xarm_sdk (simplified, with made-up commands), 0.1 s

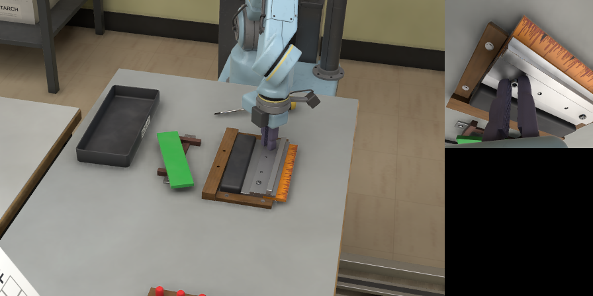R 529 106 31, 0 0 -100, 66 75 0, 9. Camera 1795 258 903, -80 -16 -57, -21 98 3
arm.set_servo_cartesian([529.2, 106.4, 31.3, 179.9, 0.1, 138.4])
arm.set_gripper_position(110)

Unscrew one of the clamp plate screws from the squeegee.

arm.set_servo_cartesian([527.4, 107.3, 31.3, 179.9, 0.1, 166.9])
arm.set_gripper_position(99)
